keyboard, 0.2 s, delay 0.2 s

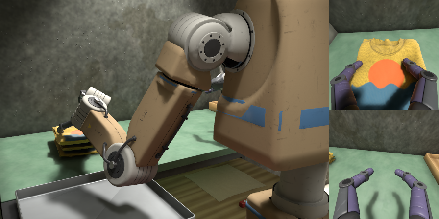R 145 206 1124, -54 44 72, 80 0 60, 50, tips 0 -33 146, 0 33 146. L -288 311 972, -42 56 71, 86 0 51, 95, tips 0 52 145, 0 -60 143. Base. Camera 1175, 0 24 97, 100 -1 0

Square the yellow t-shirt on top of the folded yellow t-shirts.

R> x1 L> x50 thumb 0 -11 -1 index 0 16 -1
